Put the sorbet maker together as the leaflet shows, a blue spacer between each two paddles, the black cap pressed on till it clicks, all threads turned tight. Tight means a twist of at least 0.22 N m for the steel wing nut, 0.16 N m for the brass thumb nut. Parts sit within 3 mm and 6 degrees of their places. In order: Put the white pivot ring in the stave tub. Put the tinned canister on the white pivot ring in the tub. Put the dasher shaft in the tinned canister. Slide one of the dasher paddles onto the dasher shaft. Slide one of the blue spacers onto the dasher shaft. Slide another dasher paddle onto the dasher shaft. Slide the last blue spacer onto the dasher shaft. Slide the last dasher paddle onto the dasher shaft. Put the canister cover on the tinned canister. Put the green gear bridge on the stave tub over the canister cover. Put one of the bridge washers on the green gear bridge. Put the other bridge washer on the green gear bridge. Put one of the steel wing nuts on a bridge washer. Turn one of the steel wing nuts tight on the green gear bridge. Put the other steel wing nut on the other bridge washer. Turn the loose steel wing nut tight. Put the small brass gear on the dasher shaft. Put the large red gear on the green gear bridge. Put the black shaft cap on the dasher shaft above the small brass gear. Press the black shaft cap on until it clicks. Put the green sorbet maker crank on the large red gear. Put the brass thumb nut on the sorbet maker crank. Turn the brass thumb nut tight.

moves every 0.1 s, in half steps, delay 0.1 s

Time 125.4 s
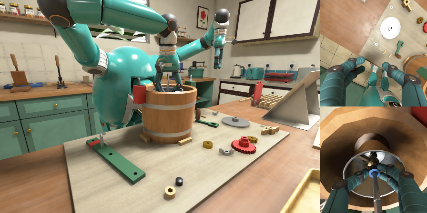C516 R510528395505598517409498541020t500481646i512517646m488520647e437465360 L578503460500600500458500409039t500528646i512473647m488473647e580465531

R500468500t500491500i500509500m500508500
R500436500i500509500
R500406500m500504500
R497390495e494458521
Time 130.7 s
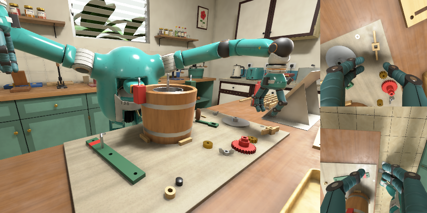C516 R398502354500600500435500576038t500472646i512527646m488527647e345469401 L612547395499600500525500403042t500530646i512471647m488471647e590481466

L531526490500482500500
L511508496
L500498500498500498500
hold
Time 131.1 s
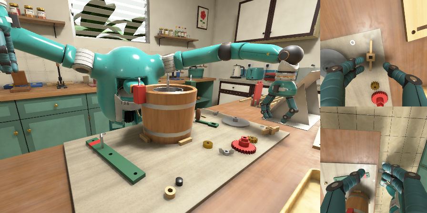C516 R398502354500600500435500576038t500472646i512527646m488527647e345469401 L618552394500600500536501407042t500530646i512471647m488471647e589485461

hold
hold
L499520506500498500500
L498540512
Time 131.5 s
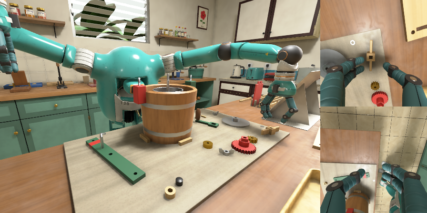C516 R398502354500600500435500576038t500472646i512527646m488527647e345469401 L618552394500600500536500407042t500530646i512471647m488471647e589484461

L500546510500498500500
L501542506
L500536502
L498528500
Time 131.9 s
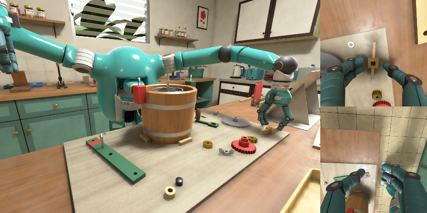C516 R398502354500600500435500576038t500472646i512527646m488527647e345469401 L618561396500600500537500407042t500530646i512471647m488471647e590487463

L498514500
hold
L500500500
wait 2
L500502500t500495500i500505500m500505500
hold
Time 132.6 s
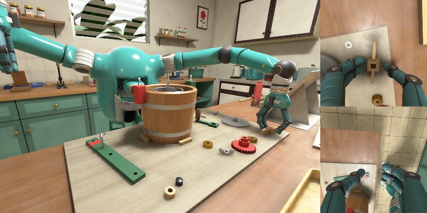C516 R398502354500600500435500576038t500472646i512527646m488527647e345469401 L618564396500600500537500407042t500530646i512471647m488471647e590489462

Lt500495500i500505500m500505500
L500500498t500495500i500505500m500505500
Lt500495500i500505500m500505500
Lt500495500i500505500m500505500
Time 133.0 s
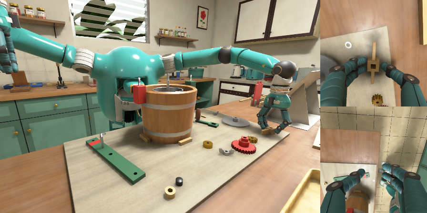C516 R398502354500600500435500576038t500472646i512527646m488527647e345469401 L618564395500600500537500407031t500524646i512477647m488476647e590489462

Lt500495500i500506500m500505500
Lt500499500i500506500m500505500
Lt500495498i500504499m500503499
Lt500490496i500507497m500506497
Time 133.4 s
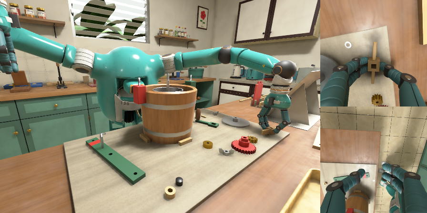C516 R398502354500600500435500576038t500472646i512527646m488527647e345469401 L618564395500600500537500407023t500521646i512481648m488481647e590489462

Lt500485494i500509496m500509496
hold
R504502501500502500500t500496500i500504501m500504500 L500494500i500510496
R525518499500516500500t500491500i500509501m500509500 L500464500m500510497
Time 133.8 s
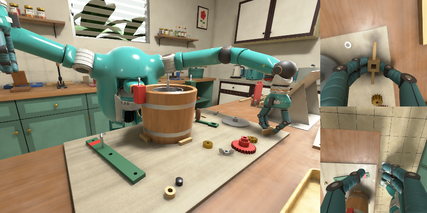C516 R398502354500600500435500576038t500472646i512528646m488527647e345469401 L618564395500600500537500407021t500519645i512481647m488481646e590489462

R547536497500532500500i500508500 L498430500500498500500
R566550499500542502500 L490402500e496460509
R576558499500550502500 L477390502500496500500e495454515
R580560498498554500500 L453392501e494454517
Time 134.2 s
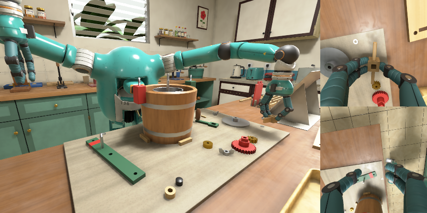C516 R409511353499600501456499590055t500463646i512536647m488535647e349469397 L616548395500600500538500408021t500519645i512481646m488481646e589484464

R580558496498552500500 L433406501502496502500
R580560496500552500500 L412422501502494502500
R580560498500552500500 L400436500500494500500
R580560498498554502500e560496463 L389450502500494500500
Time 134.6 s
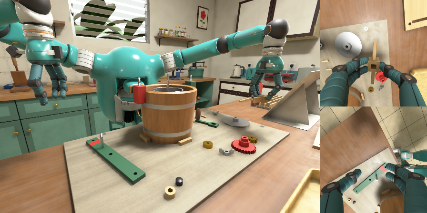C516 R427524352500600501494499600055t500463646i512536647m488536647e359468388 L601529395500600500542500409021t500519645i512481646m488481646e588475468

R580558496498554502500 L385456501502494502500
R580556496498552500500 L385460501502494502500
R578560495498552500500 L386462499502494502500
R578560495498552500500 L386460499500494502500
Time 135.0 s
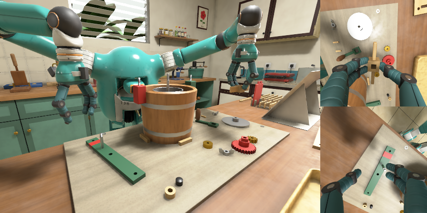C516 R445537352499600501533500595055t500463646i512536647m488536647e374469380 L576519396501600500546500411021t500519645i512481646m488481646e587471469

R578558497498552500500 L385458501500494502500e479468473
R570552498498546500500 L385458501502494502500
R558542497498538500500 L385460501502494500500
R533524498498522500500 L385460501502494500500
